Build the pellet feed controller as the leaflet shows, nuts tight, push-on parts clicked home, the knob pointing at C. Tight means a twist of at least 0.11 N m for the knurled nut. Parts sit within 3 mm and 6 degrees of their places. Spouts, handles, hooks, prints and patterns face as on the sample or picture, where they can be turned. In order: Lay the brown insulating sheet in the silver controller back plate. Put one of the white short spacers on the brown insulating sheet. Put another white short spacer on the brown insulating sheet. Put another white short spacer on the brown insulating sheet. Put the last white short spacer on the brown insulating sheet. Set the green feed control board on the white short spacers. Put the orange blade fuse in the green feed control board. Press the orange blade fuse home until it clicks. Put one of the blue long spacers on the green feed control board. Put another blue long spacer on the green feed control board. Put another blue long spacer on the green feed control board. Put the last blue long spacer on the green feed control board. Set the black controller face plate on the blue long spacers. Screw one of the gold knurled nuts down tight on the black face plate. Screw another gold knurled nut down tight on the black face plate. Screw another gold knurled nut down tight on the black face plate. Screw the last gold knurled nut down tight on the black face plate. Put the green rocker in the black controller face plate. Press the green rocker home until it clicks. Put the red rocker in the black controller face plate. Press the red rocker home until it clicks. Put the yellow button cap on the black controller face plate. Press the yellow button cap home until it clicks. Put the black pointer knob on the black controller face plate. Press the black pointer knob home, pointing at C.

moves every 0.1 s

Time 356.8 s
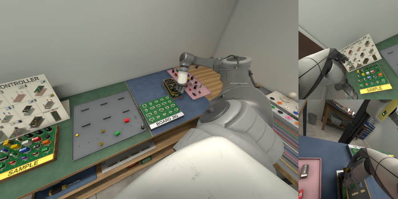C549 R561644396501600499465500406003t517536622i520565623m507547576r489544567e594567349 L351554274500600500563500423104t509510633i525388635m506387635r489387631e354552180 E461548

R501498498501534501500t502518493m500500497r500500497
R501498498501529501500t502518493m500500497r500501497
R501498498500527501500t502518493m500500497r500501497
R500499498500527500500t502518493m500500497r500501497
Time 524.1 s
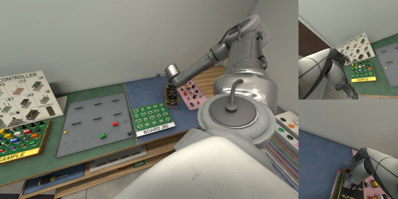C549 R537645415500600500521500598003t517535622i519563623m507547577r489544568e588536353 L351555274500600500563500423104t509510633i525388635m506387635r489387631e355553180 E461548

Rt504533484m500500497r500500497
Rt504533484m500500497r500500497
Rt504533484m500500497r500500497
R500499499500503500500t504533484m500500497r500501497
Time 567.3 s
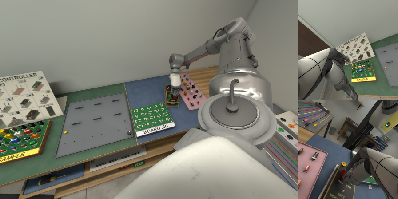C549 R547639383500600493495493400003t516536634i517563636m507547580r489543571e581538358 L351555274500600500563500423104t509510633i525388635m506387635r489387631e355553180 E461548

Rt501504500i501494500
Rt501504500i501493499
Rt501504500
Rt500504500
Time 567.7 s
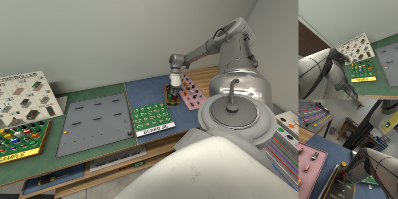C549 R547639383500600493495493400000t517540634i518556635m507547580r489543571e581538358 L351555274500600500563500423104t509510633i525388635m506387635r489387631e355553180 E461548

Rt501504500i500499500
Rt501505500
Rt500504499i500496499
Rt502515494i503484494m500500497r500501498
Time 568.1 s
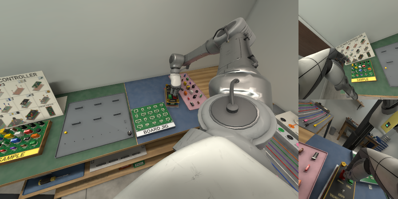C549 R547639383500600493495493400000t517543635i518557636m507547580r489543571e581538358 L351555274500600500563500423104t509510633i525388635m506387635r489387631e355553180 E461548

Rt501508497i502490497r500500497
Rt501505499i501495499m500500496r500500497
Rt500504499m500500497r500500497
Rm500500497r500500497
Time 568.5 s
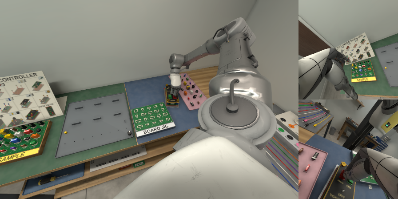C549 R547639383500600493495493400000t517542635i519554635m507547576r489543567e581538358 L351555274500600500563500423104t509510633i525388635m506387635r489387631e355553180 E461548

R501500499t501503499i500499500r500501498
R501502499m500500501r500500501
R500503498t501504498m500500502r500500502
R500505498t501505498i501496498m500500501r500500501
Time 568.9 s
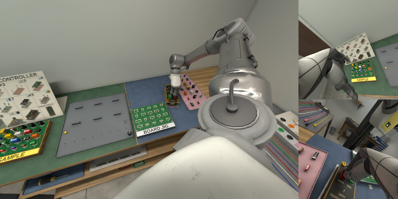C549 R547640383500600493495493400000t517543634i518556636m507547576r490544568e581539358 L351555274500600500563500423104t509510633i525388635m506387635r489387631e355553180 E461548

R500508498t503517494i503483493
R501510498t506529487i506471485m500500497r500501498
R501513499t507533483i505465480m500500497r500500497
R502516499t504533483m500500497r500500497
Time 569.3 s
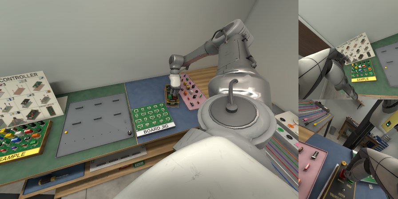C548 R547641384500600494495494400000t518546633i519555635m507547573r489544565e580540359 L351556275500600500563500423104t509510633i525388635m506387635r489387631e355553181 E461548

R502518498t504533484m500500497r500501497
R502519499t504533484m500500497r500501497
Rt504533484m500500497r500501497
Rt504533483m500501497
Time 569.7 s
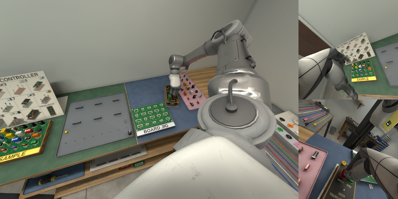C548 R547641385500600494495494400000t518547633i519555636m507547570r489545562e580540360 L350556275500600500563500423104t509510633i525388635m506387635r489387631e355554182 E461548

Rt504533483r499501498
R503518498t504532484i506466481
R503511498t502521490i503477488m500500502r500500502
R503504498t499499498i500500497m500499507r501498506
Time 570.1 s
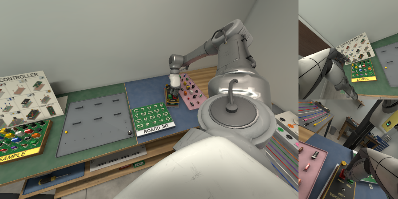C548 R547640384500600494495494400000t518546633i519555636m507548569r489546562e580540359 L350556275500600500563500423104t509510633i525388635m506387635r489387631e355553182 E461548

R503499498t497484501i497516500m499499510r501497508
R503496498t497482501i497517500m499499510r500498508
R502495498
Rt498489501m500500502r500500503
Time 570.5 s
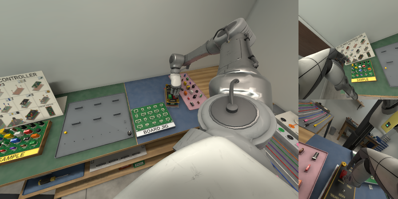C549 R547639383500600493495493400013t515530634i516571635m506547581r489543570e581538358 L351555274500600500563500423104t509510633i525388635m506387635r489387631e354553180 E461548

Rt500497500
hold
R500503499503500500500
R501506498505500500500
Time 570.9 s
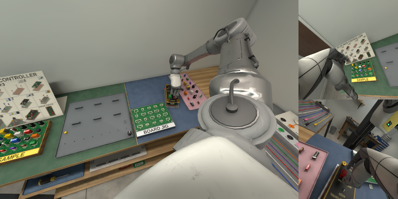C549 R547641383500600496495496400015t515528634i516572635m507547580r490543571e582538357 L351555274500600500563500423104t509510633i525388635m506387635r489387631e355553180 E461548

R502507498504500500500
R501506498
R500504499
hold
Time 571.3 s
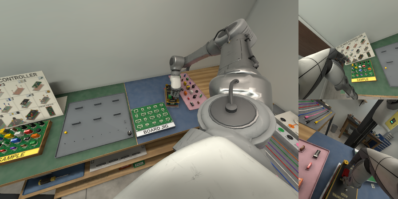C549 R548643383500600498495498400015t515528634i516572635m507547580r490543571e582539357 L351555274500600500563500423104t509510633i525388635m506387635r489387631e355553180 E461548

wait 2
Rt500501500i500499500
Rt501504500i500496500
hold
Ri500495500
Rt500499500i500498500
Rt500503499i501495498m500500499r500501499
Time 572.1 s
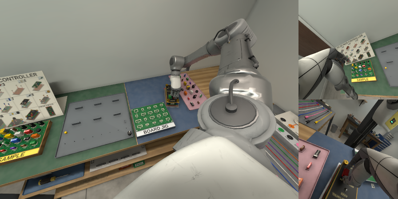C549 R548643383500600498495498400012t515530634i516570636m507547580r490543571e582539357 L351555274500600500563500423104t509510633i525388635m506387635r489387631e355553180 E461548

Rm500500497r500500497
Rt500505499i500495499m500500496
Rr500500497
Rm500500497r500501497
Ri501495499
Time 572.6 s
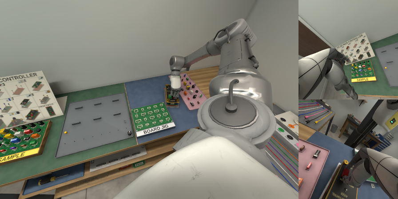C549 R548643383500600498495498400011t515531634i516570636m507547576r490544567e582539357 L351555274500600500563500423104t509510633i525388635m506387635r489387631e355553180 E461548

R500498499
hold
R500497499
R500496499
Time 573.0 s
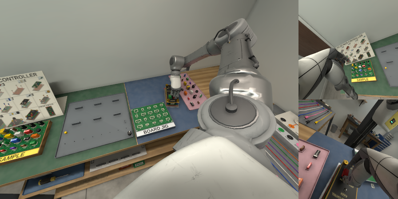C549 R547642383500600498495498400011t515531634i517570636m507547575r490544566e582539357 L351555274500600500563500423104t509510633i525388635m506387635r489387631e355553180 E461548

R500496499
R500496498
R500496498
hold
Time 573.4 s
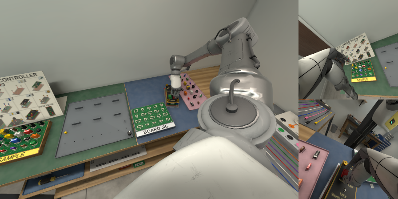C549 R547641383500600498495498400010t516532634i517569635m507547575r490544566e582538357 L351555274500600500563500423104t509510633i525388635m506387635r489387631e355553180 E461548

hold
Rm500500499
Rt500502500i500497500
Rt500501500i500499500
Rt500499500i500501500m500500501
Rm500500501
Rt500499500i500501500
Rt500498500i500501500
Rt499496500i500504500
Ri500505500
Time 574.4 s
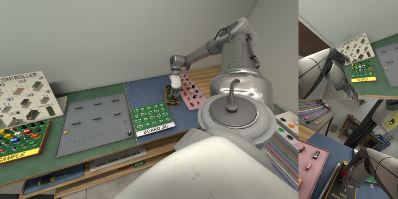C549 R547641383500600498495498400013t515530634i517570636m507547575r490544566e582538357 L351555274500600500563500423104t509510633i525388635m506387635r489387631e355553180 E461548

Rr500500501
Rm500500502r500499503
R500498499i499501500r500499504
R500494499m500500502
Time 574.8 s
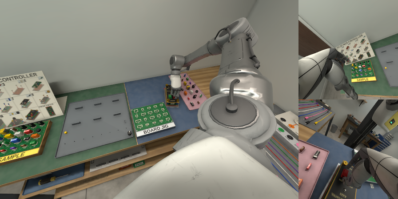C549 R547641383500600498495498400017t515527634i517575636m507547576r490543569e582538357 L351555274500600500563500423104t509510633i525388635m506387635r489387631e355553180 E461548

R500490499m500500502r500500502
R501485499t500499501m500500502r500500502
R501483499m500500502
R500488498m500500502
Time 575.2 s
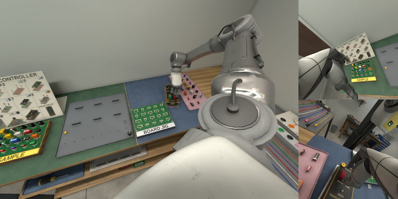C549 R548636383500600498495498400018t515526634i516575636m507547578r490543571e584535356 L351555274500600500563500423104t509510633i525388635m506387635r489387631e355553180 E461548

Rm500500502
hold
hold
R487499494500505500500t501505500i500496500
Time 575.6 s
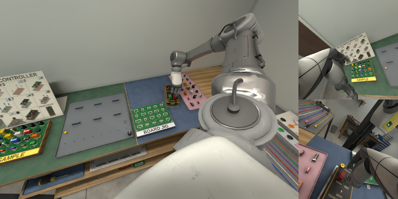C549 R547635383500600498495498400018t515526635i516575636m507546580r490543571e585535355 L351555274500600500563500423104t509510633i525388635m506387635r489387631e355553180 E461548

R472499488500511500500t500504499i500496499
R461498484500514500500t501509498i501492498m500501499r500500498
R454498482500516500500t500502500i500497500m500501501r499500500e490500505
R451499481500518500500t500503500i500498500m500501500e489499505
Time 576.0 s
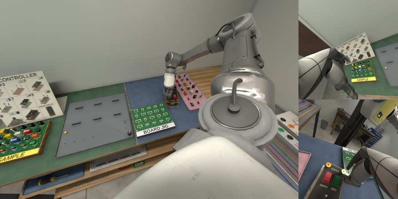C549 R532635377500600498476498403008t516533633i517569634m507547579r489543570e582535357 L351555274500600500563500423104t509510633i525388635m506387635r489387631e355553180 E461548

R450499481500518501500t500506499i501494499m500500498r500501498e489499505
R452499481500518501500t500499500i500501500m499500500r501500500
R452499480500518501500i499501501
R451499480500519501500m500500502r500500502
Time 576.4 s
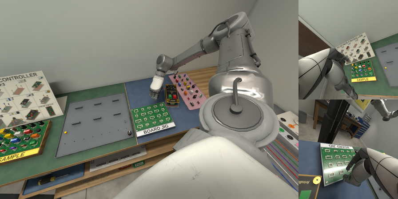C549 R511635370500600498451498413008t516534634i517569635m506547579r490543570e578535359 L351555274500600500563500423104t509510633i525388635m506387635r489387631e355553180 E461548

R450498480500519502500m500500501
R451499480500518502500
R452499481500518501500
R451499481500518501500
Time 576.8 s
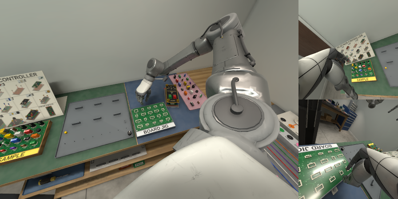C549 R490635362499600498429498429010t515532634i516569636m507547580r489544572e572536361 L351555274500600500563500423104t509510633i525388635m506387635r489387631e355553180 E461548

R451498481501518501500e474500508
R451499480501518501500e469498508
R451499480500518502500e465497508
R451499480500519502500e461496507
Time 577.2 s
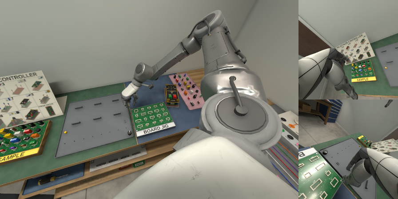C549 R469635354499600498413498450010t515532634i516569636m507547580r489544572e559534365 L351555274500600500563500423104t509510633i525388635m506387635r489387631e355553180 E461548

R451498481501519501500e457494506
R451499481501518501500e449492503
R451498480501518501500
R452499480501518501500
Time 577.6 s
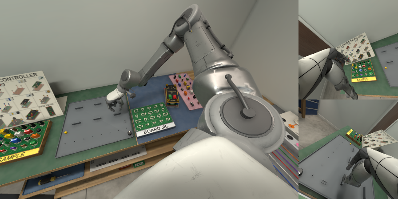C549 R448635346498600499403498476010t515532634i516569636m507547580r489544572e538530366 L351555274500600500563500423104t509510633i525388635m506387635r489387631e355553180 E461548

R451499481501518501500
R451499481501518501500e436489487
R451498481501518501500e434487481
R451499481501518501500e435488476
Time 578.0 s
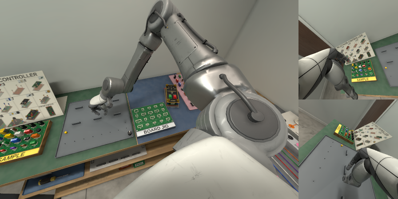C549 R427635338497600499400497502010t515532634i516569636m507547580r489544572e512524361 L351555274500600500563500423104t509510633i525388635m506387635r489387631e355553180 E461548

R452499481501519501500
R452498480501519501500e442497470
R452498481501518501500e450505472
R452499482501518501500e457513475
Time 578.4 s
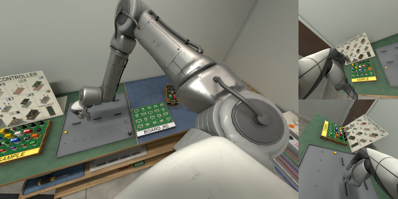C549 R406635331497600500404497529010t515532634i516569636m507547580r489544572e489522349 L351555274500600500563500423104t509510633i525388635m506387635r489387631e356553180 E461548

R452499481501518501500e457516472
R452499481501518501500
R453500481502518501500
R457506482502516501500e462522464
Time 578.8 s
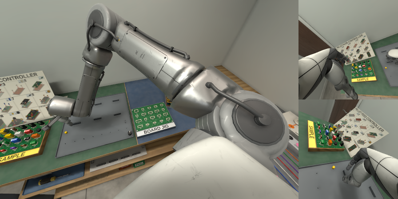C549 R385636323497600501415497553010t515532634i516569636m507547580r489544572e471526335 L351556274500600500563500423104t509510633i525388635m506387635r489387631e355553180 E461548

R465513485501513501500e475537478
R479519491501508501500e488543492
R492520497501504501500e495538498
R499513499e499525501
